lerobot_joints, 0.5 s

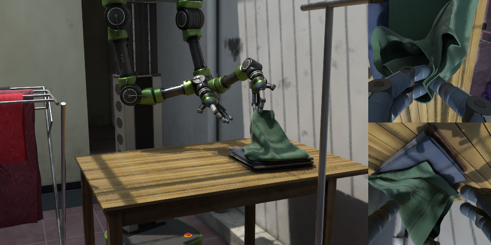R joints -52 2 102 -59 -83 -59, 504 87 976, 64 28 -72, -51 85 -13, 72, tips 0 -45 145, 12 44 147, -12 44 146. L joints 1 13 102 30 -62 154, 653 153 1028, 28 -23 -93, 85 -39 36, 0, tips 0 6 146, 12 -8 148, -12 -9 147. Torso joints 713. Base. Camera 1918 -1272 1328, -77 61 -18, 62 78 -1
{"right_j1.pos": -51.6, "right_j2.pos": 1.8, "right_j3.pos": 102.3, "right_j4.pos": -58.9, "right_j5.pos": -82.7, "right_j6.pos": -59.5, "right_grip.pos": 57, "right_thumb_x.pos": 0.0, "right_thumb_y.pos": -45.1, "right_thumb_z.pos": 145.2, "right_index_x.pos": 11.5, "right_index_y.pos": 44.1, "right_index_z.pos": 146.5, "right_middle_x.pos": -11.5, "right_middle_y.pos": 43.8, "right_middle_z.pos": 146.3, "left_j1.pos": 1.3, "left_j2.pos": 13.1, "left_j3.pos": 102.5, "left_j4.pos": 30.0, "left_j5.pos": -61.7, "left_j6.pos": 154.3, "left_grip.pos": 0, "left_thumb_x.pos": 0.0, "left_thumb_y.pos": 6.0, "left_thumb_z.pos": 146.4, "left_index_x.pos": 11.5, "left_index_y.pos": -7.9, "left_index_z.pos": 147.5, "left_middle_x.pos": -11.5, "left_middle_y.pos": -8.8, "left_middle_z.pos": 147.2, "t1.pos": 713.2, "forward.pos": 0.0, "left.pos": 0.0, "turn_left.pos": 0.0}

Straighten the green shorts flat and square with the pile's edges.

{"right_j1.pos": -49.7, "right_j2.pos": 8.5, "right_j3.pos": 92.3, "right_j4.pos": -59.7, "right_j5.pos": -75.2, "right_j6.pos": -46.5, "right_grip.pos": 58, "right_thumb_x.pos": 0.0, "right_thumb_y.pos": -45.4, "right_thumb_z.pos": 145.2, "right_index_x.pos": 11.5, "right_index_y.pos": 44.5, "right_index_z.pos": 146.5, "right_middle_x.pos": -11.5, "right_middle_y.pos": 44.3, "right_middle_z.pos": 146.3, "left_j1.pos": 1.3, "left_j2.pos": 13.0, "left_j3.pos": 102.6, "left_j4.pos": 30.0, "left_j5.pos": -61.9, "left_j6.pos": 154.3, "left_grip.pos": 0, "left_thumb_x.pos": 0.0, "left_thumb_y.pos": -13.3, "left_thumb_z.pos": 136.2, "left_index_x.pos": 11.5, "left_index_y.pos": 7.1, "left_index_z.pos": 140.8, "left_middle_x.pos": -11.5, "left_middle_y.pos": 6.1, "left_middle_z.pos": 140.6, "t1.pos": 713.2, "forward.pos": 0.0, "left.pos": 0.0, "turn_left.pos": 0.0}
